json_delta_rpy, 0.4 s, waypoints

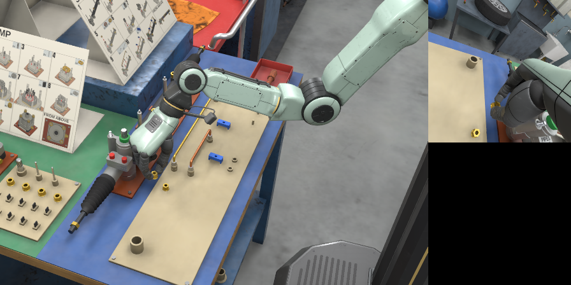R 638 313 1008, 0 1 -100, 57 82 1, 1, tips 19 42 148, 22 70 150, 8 53 76, -14 52 67. Camera 276 1249 2034, 16 -72 -68, -96 -26 5

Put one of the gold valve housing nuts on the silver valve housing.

{"arm": {"position": {"x": 38.8, "y": -33.4, "z": 70.9}, "rotation": {"roll": 0.2, "pitch": -0.5, "yaw": 0.0}, "grip": 0.00, "thumb": {"thumb_x": 1.9, "thumb_y": 11.7, "thumb_z": -3.3}, "index": {"index_x": 1.7, "index_y": -10.9, "index_z": -3.7}, "middle": {"middle_x": 0.0, "middle_y": 0.0, "middle_z": -0.2}, "ring": {"ring_x": 0.0, "ring_y": 0.1, "ring_z": -0.1}}}
